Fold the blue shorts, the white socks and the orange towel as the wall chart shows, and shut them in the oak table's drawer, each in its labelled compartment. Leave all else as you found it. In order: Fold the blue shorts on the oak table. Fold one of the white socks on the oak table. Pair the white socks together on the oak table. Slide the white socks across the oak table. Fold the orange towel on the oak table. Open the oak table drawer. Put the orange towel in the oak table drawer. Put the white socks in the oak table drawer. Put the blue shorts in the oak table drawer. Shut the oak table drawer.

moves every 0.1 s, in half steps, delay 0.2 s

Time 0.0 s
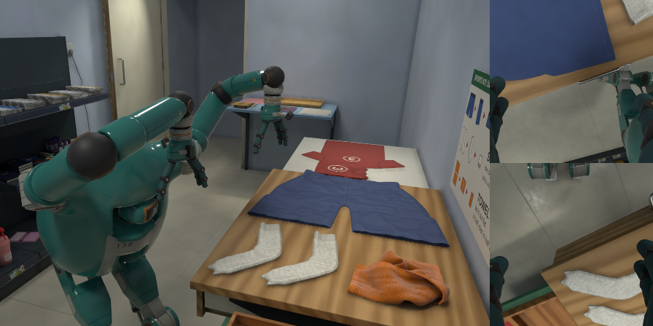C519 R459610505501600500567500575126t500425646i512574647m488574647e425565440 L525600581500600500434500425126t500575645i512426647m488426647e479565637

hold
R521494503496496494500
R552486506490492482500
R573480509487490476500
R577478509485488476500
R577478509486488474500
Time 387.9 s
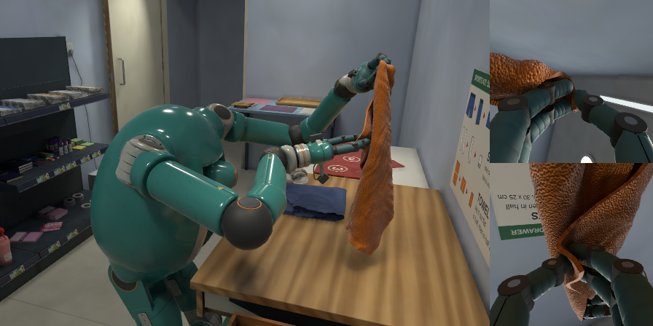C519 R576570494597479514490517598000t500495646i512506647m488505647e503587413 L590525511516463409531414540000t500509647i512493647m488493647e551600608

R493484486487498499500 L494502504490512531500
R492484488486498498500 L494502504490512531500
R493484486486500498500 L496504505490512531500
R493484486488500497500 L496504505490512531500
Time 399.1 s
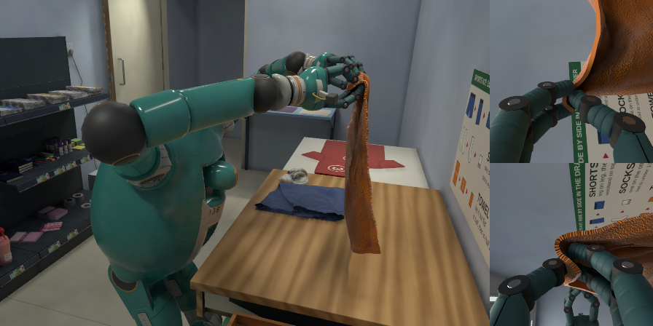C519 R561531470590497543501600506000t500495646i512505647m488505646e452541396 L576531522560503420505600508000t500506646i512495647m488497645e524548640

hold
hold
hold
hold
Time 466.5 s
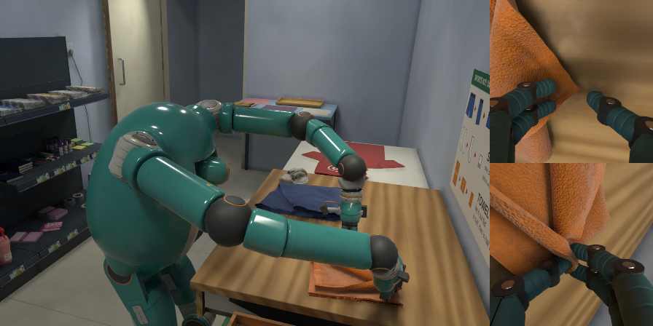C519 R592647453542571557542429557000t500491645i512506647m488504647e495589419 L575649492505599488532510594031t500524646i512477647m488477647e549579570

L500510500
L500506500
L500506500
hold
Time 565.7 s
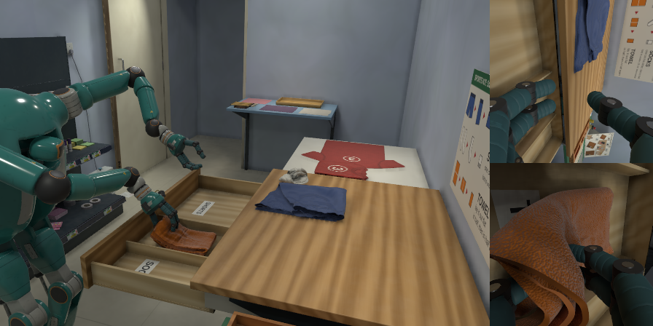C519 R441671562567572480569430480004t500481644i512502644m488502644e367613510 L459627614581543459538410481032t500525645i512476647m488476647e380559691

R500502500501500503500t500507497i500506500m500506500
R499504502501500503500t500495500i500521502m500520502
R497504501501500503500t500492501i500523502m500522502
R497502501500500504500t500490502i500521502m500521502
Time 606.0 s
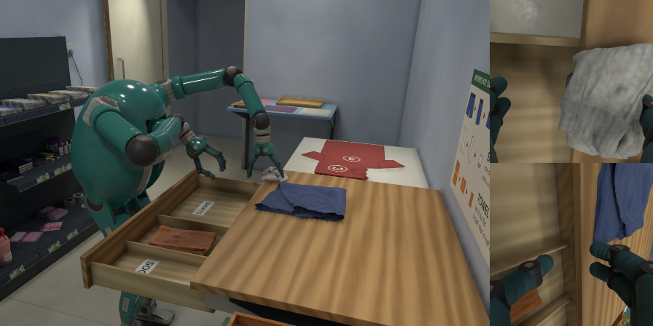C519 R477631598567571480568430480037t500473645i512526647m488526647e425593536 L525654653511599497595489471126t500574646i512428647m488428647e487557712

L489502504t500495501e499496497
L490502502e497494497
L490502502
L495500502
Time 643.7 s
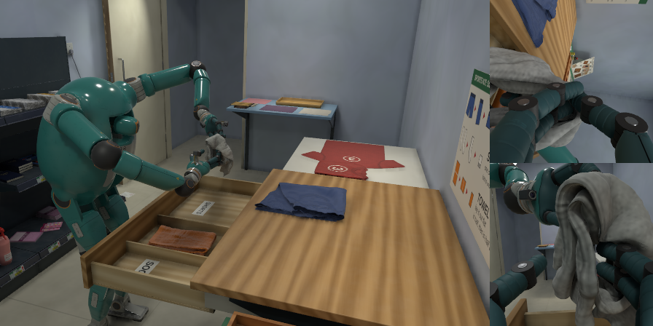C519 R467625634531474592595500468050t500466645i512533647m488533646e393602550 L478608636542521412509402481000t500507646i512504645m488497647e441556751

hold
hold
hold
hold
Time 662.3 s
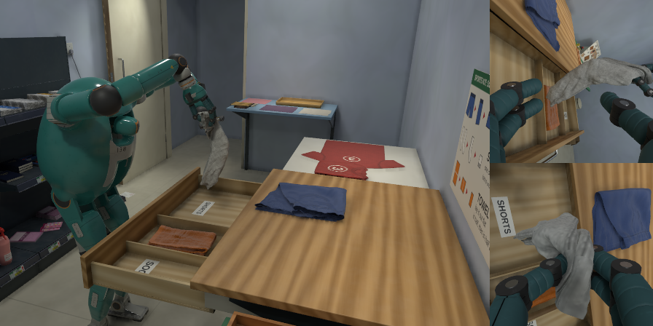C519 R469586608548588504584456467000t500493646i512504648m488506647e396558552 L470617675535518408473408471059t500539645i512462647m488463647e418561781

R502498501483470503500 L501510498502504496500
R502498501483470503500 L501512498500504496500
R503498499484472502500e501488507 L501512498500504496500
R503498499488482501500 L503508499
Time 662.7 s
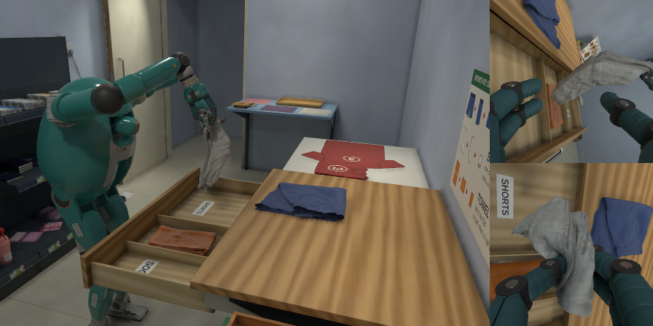C519 R470586608545589503589455488000t500493646i512504648m488506647e397557553 L470619674533518407470409471059t500539645i512462647m488463647e420562780

hold
hold
hold
hold
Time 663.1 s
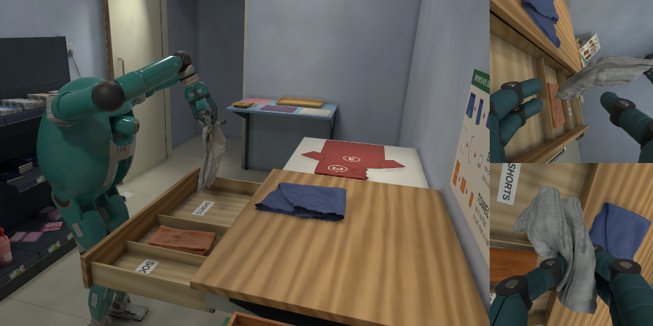C519 R470586608543590501590457508000t500493646i512504648m488506647e397556555 L470621674532518407468410472059t500539645i512462647m488463647e421563779

hold
hold
hold
R500500500500498500500
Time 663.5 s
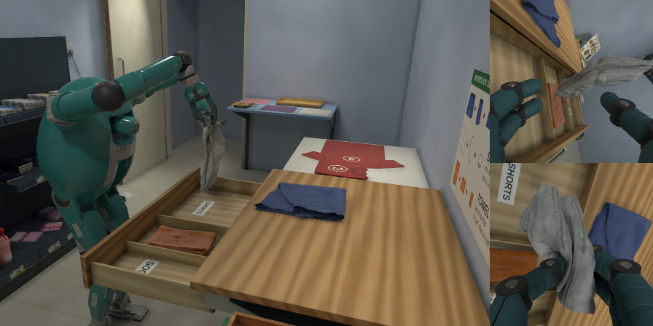C519 R470586608543590501590457507000t500493646i512504648m488506647e397556555 L470621674532518407468410472059t500539645i512462647m488463647e421563779

R500500500495488502500 L501504498501502498500
R503498499488476503500 L501510498502504496500
R503498499483472503500 L501514498502504496500
R502498501484472502500 L501512498500504496500
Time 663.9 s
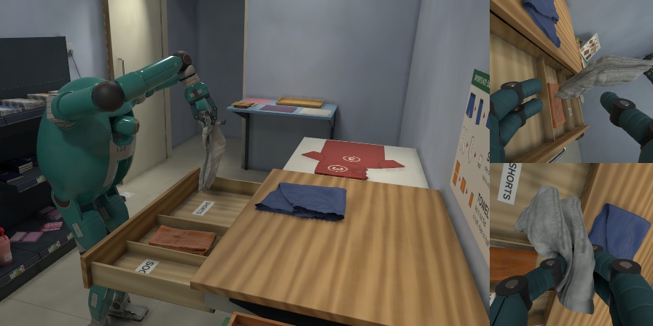C519 R470586608543590501590457511000t500493646i512504648m488506647e397556555 L470621674531518407467410472059t500539645i512462647m488463647e422563779

R501496503484470497500 L502510496
R503494503486470492500 L502508496500502496500
R503492503489472491500 L502508495502502496500
R502492505490472489500 L502508495502504496500
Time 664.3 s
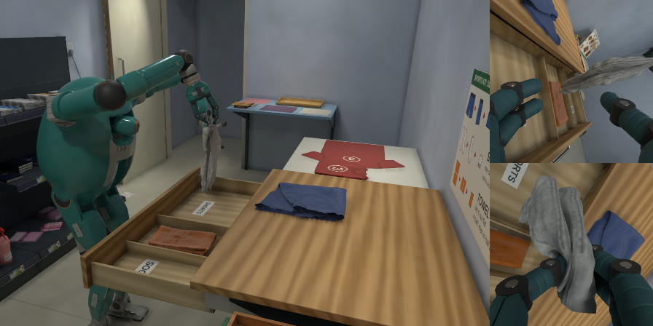C519 R470585608542591499585461535000t500493646i512504648m488506647e398555556 L470624673529517406464411473059t500539645i512462647m488463647e423564777

R502492505490470489500 L502508495500504496500
R503492503490470489500 L502508496
R503492503490472489500 L502508496500502496500
R502494505490472489500i500478488 L502508496
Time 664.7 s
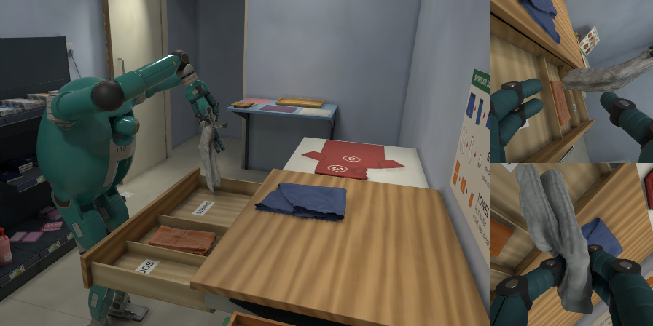C519 R471583609549587502572458556000t500493646i512504648m488506647e396556554 L471625672527517405460412473059t500539645i512462647m488463647e425566776

R502494505489470491500 L502508495500504496500
R503492503489470491500 L502506495
R503492503490472489500 L502508496502502496500
R503492503490472489500e488498488 L502508496502502496500
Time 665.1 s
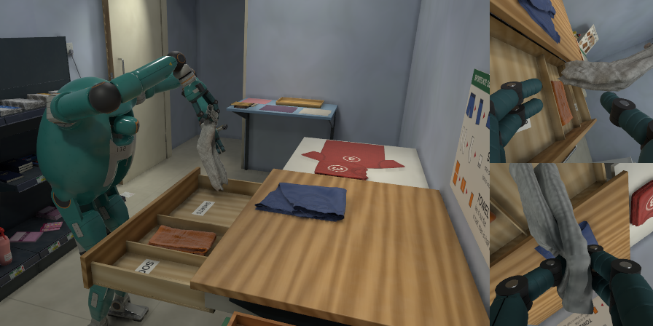C519 R472582610555583506555458573000t500493646i512504648m488506647e395557552 L471627671526516405457413474059t500539645i512462647m488463647e427567775

R503494503490472489500 L502508495500504496500
R503492503490470489500 L502508495500504496500
R503492503492470490500 L503508497500502496500
R504492506492472490500 L502506496500502496500
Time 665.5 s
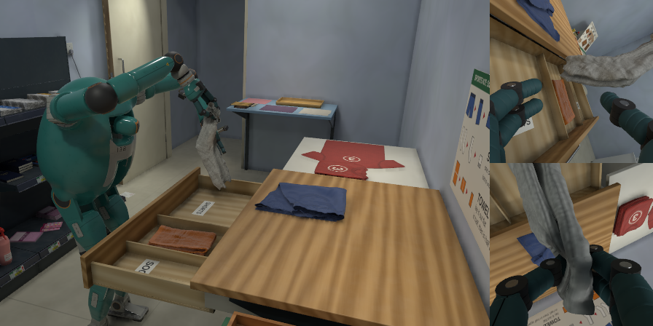C519 R472580611560579512534461586000t500493646i512504648m488506647e393557549 L471629670524515404454415475059t500539645i512462647m488463647e428568773

R505494504489472491500 L502508496500504496500
R503492503489470491500 L502508495
R503492503490470489500 L502508496501502498500
R503492503490472489500 L502506496502502496500
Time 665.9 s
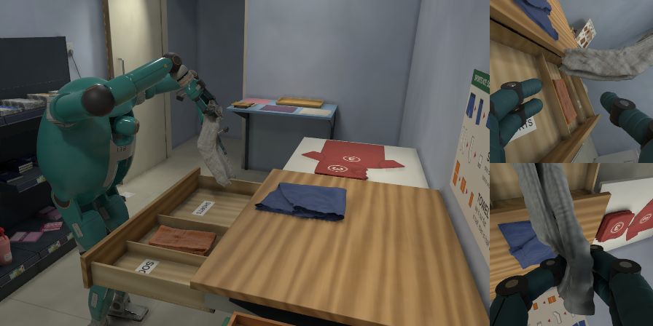C519 R473578612562576519512466593000t500493646i512504648m488506647e391558547 L472630669523514404451416476059t500539645i512462647m488463647e430569772

R503494503490472489500 L502508496500504496500
R505494504490472489500 L502508495500504496500
R505494504490470489500 L502508495500502496500
R503490503491472487500 L502508495500502496500
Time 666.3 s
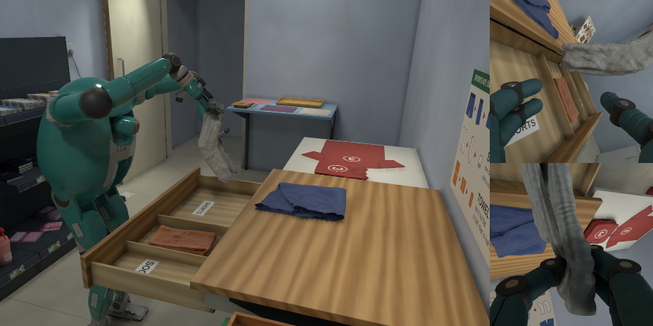C519 R474577613563573527489474596000t500493646i512504648m488506647e390560546 L472632668521514403449418477059t500539645i512462647m488463647e431571771

R503492503494476484500 L502510495500504496500
R502494505500478480500 L501510492501504494500
R505494504504480477500e480518480 L501510492501504492500
R505494504506482476500 L501508492501504492500
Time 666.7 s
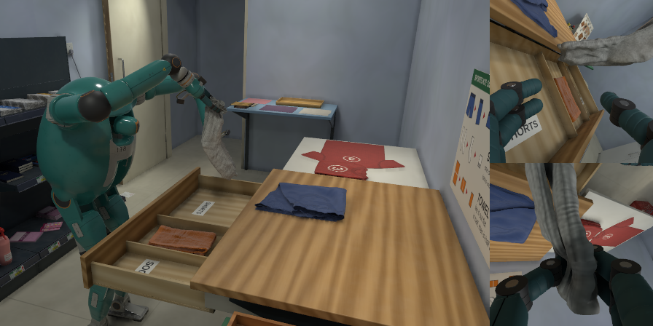C519 R475575614564569535468482593000t500493646i512504648m488506647e389562544 L473634667519513403445419478059t500539645i512462647m488463647e433572769

R502494505506482476500 L501508492501504492500
R502494505504480476500 L503510493503504493500
R504494506504480476500 L503510493503504493500
R505494504506482476500 L502510490501504492500
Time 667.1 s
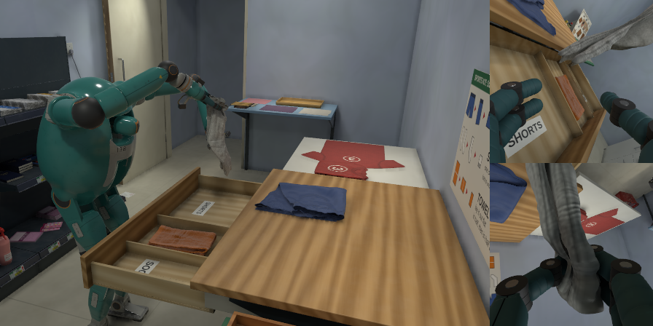C519 R476574616568556547452486587000t500493646i512504648m488506647e385567540 L473636665517513402440423479059t500539645i512462647m488463647e434574767

R505494504505482478500 L502510490501504494500
R505494504504480477500 L501510492501504494500
R504494506504480476500 L501510492501504492500
R505496504505482478500 L501510492501504492500
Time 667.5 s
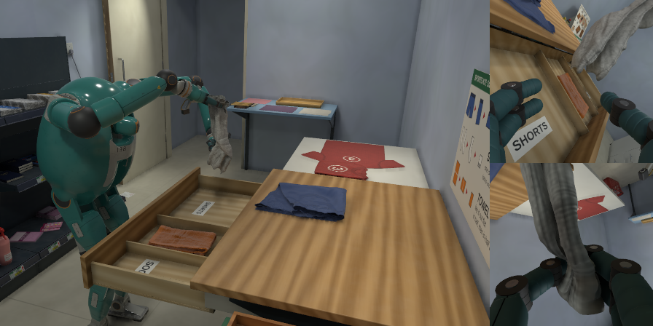C519 R476572617569544557440491580000t500493646i512504648m488506647e383573538 L473638664515514402436426480059t500539645i512462647m488463647e436575765

R503496503504488486500
hold
hold
hold
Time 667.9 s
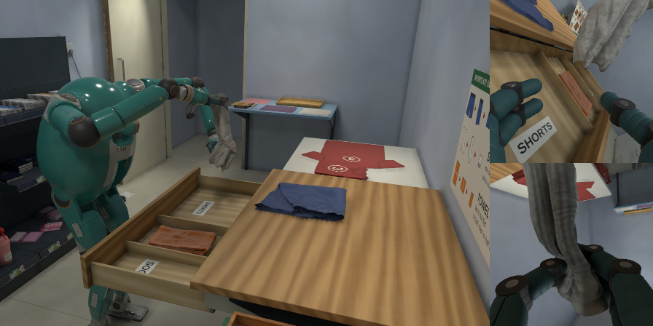C519 R477571618567531568429500570000t500493646i512504648m488506647e383580537 L474640662513514402431430481059t500539645i512462647m488463647e437577763

hold
hold
hold
R501500498
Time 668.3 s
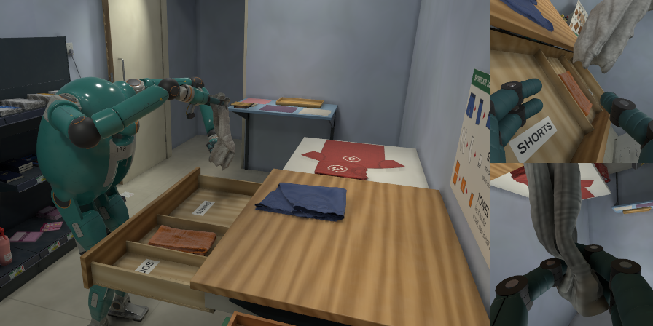C519 R477571619567530568428500570000t500493646i512504648m488506647e383580537 L474640662513514402431430481059t500539645i512462647m488463647e437577763

hold
hold
hold
hold
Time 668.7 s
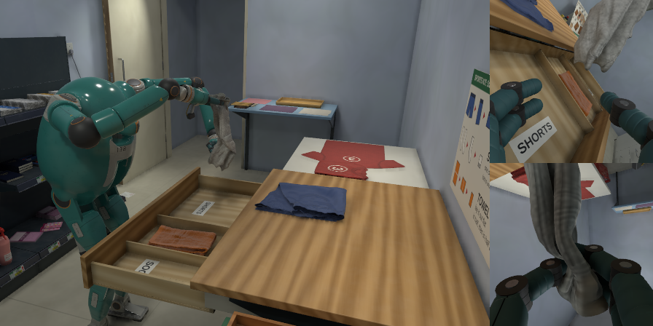C519 R477571618567531568428500570000t500493646i512504648m488506647e383581537 L474640662513514402431430481059t500539645i512462647m488463647e437577763

hold
hold
hold
hold
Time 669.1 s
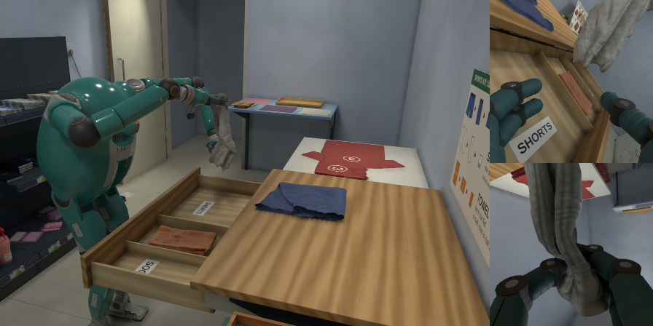C519 R477571618567531568429500570000t500493646i512504648m488506647e383581537 L474640662513514402431430481059t500539645i512462647m488463647e437577763

hold
hold
hold
hold
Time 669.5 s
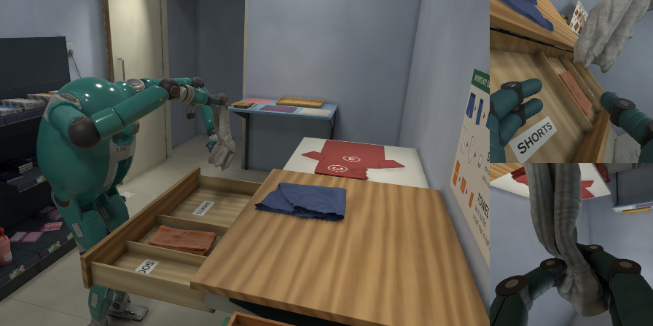C519 R477571618567531568428500570000t500493646i512504648m488506647e383581537 L474640662513514402431430481059t500539645i512462647m488463647e437577763

hold
hold
hold
hold
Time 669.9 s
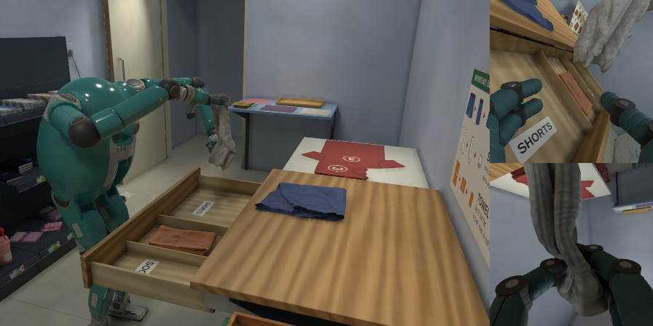C519 R477571618567531568428500570000t500493646i512504648m488506647e383581537 L474640662513514402431430481059t500539645i512462647m488463647e437577763

hold
B500499500
B500496500
B501492500
B501489500
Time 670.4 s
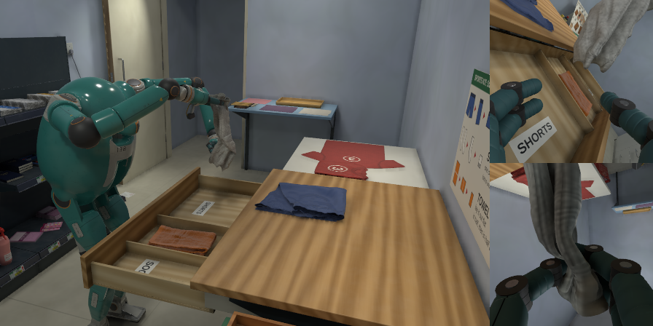C519 R477571618567531568428500570000t500493646i512504648m488506647e382581537 L474640662513514402431430481059t500539645i512462647m488463647e437577763

B500487500
B500484500
B501481500
B501478500
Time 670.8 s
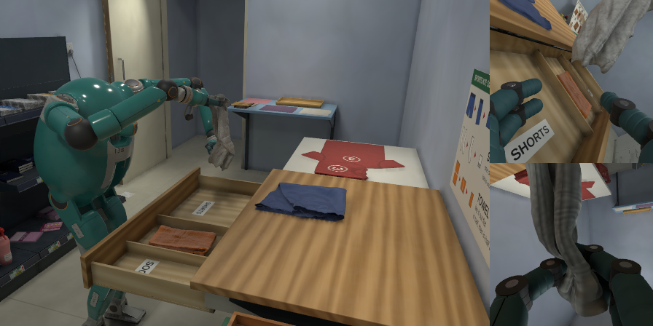C519 R476571613567531568429500570000t500493646i512504648m488506647e382581533 L473640657513514402431430481059t500539645i512462647m488463647e436577759

B501475500
B501473500
B501471500
B501469500
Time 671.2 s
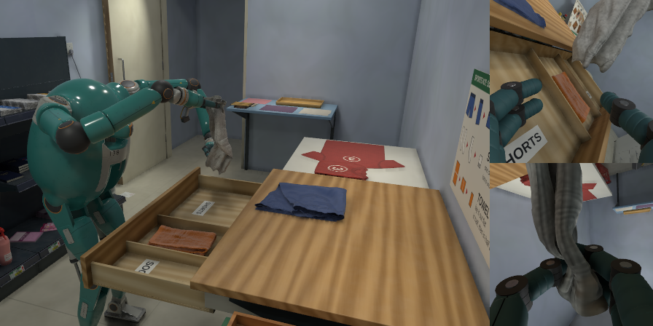C519 R474571604567531568429500570000t500493646i512504648m488506647e379581524 L470640648513514402431430481059t500539645i512462647m488463647e434577750

B501467500
B501466500
B501464500
B501463499
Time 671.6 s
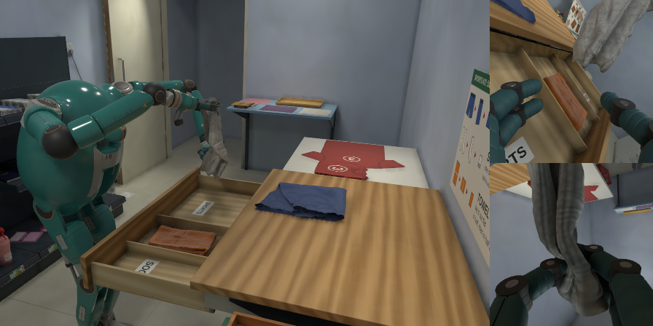C519 R470571591567531568429500570000t500493646i512504648m488506647e376581511 L467640634513514402431430481059t500539645i512462647m488463647e431577738

B501462499
B501461500
B501460500
B501460500
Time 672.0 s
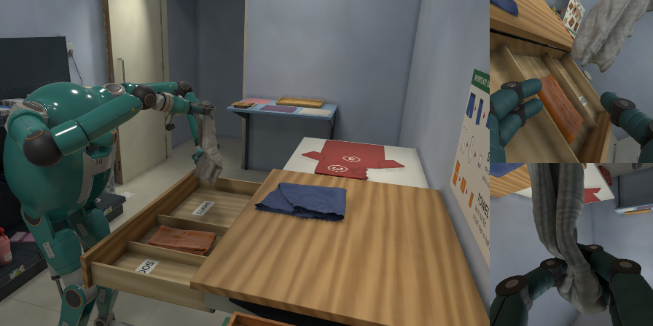C519 R466571575567531568429500570000t500493646i512504648m488506647e372581496 L463640619513514402431430481059t500539645i512462647m488463647e427577722

B501460500
B502460500
B502460500
B501461500
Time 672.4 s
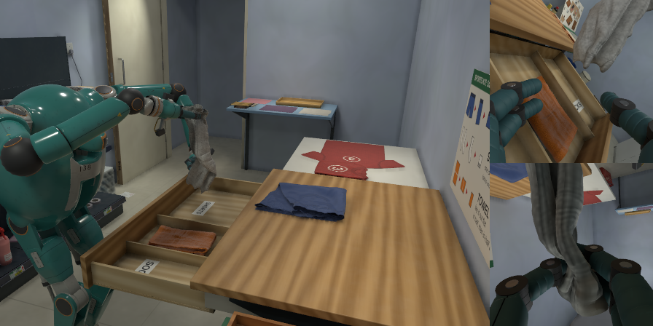C519 R462571558567531568429500570000t500493646i512504648m488506647e367581479 L458640602513514402431430481059t500539645i512462647m488463647e422577705

B501462500
B501463500
B501464500
B501466500
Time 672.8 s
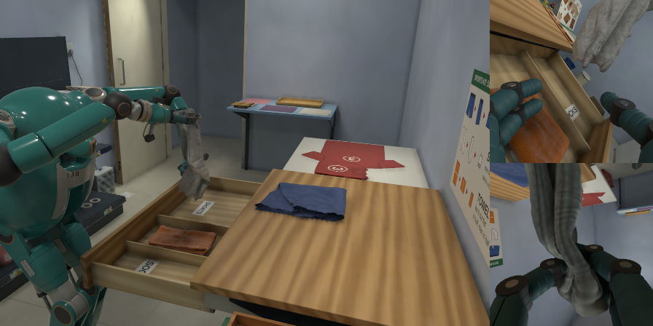C519 R457571542567530568429500570000t500493646i512504648m488506647e363581463 L454640586513514402431430481059t500539645i512462647m488463647e418577689

B501468500
B501469500
B501471500
B501474500
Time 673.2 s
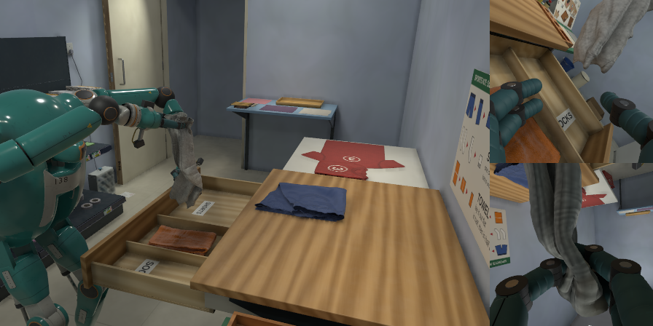C519 R454571529567531568429500570000t500493646i512504648m488506647e359581449 L451640573513514402431430481059t500539645i512462647m488463647e415577675

B501477499
B501479499
B500481500
B500484501
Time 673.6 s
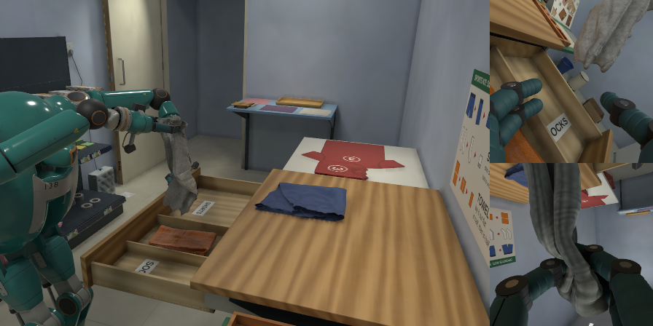C519 R451571518567530568429500570000t500493646i512504648m488506647e356581437 L448640562513514402431430481059t500539645i512462647m488463647e412577664

B500487500
B501490500
B501494500
B500497500
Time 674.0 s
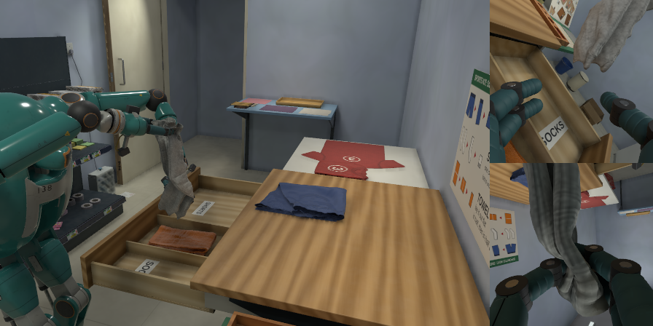C519 R449571511567530568429500570000t500493646i512504648m488506647e354581431 L446640554513514402431430481059t500539645i512462647m488463647e410577657

hold
hold
hold
hold
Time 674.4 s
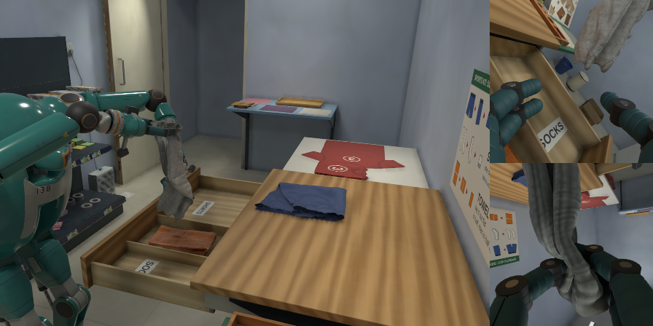C519 R449571510567531568429500570000t500493646i512504648m488506647e354581429 L445640553513514402431430481059t500539645i512462647m488463647e409577655

hold
hold
hold
hold
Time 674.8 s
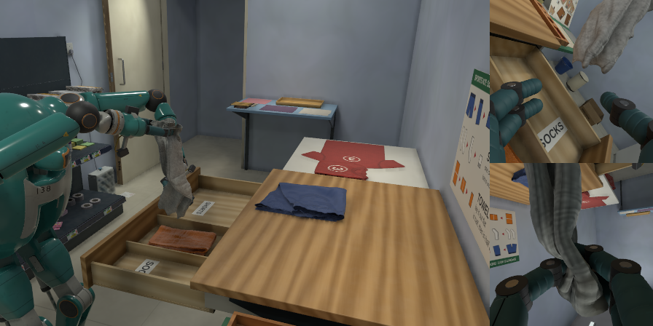C519 R449571510567531568429500570000t500493646i512504648m488506647e354581429 L446640553513514402431430481059t500539645i512462647m488463647e409577655

hold
hold
hold
hold
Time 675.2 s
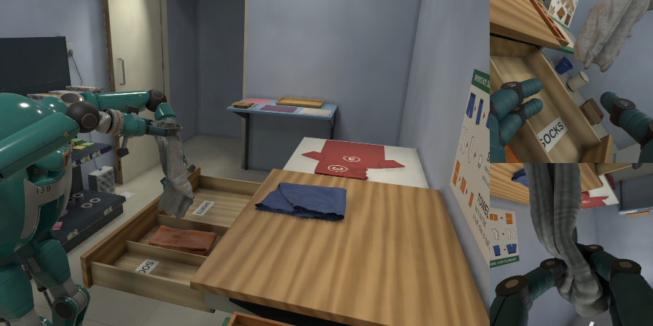C519 R449571510567531568429500570000t500493646i512504648m488506647e354581429 L446640553513514402431430481059t500539645i512462647m488463647e409577655

hold
hold
hold
hold
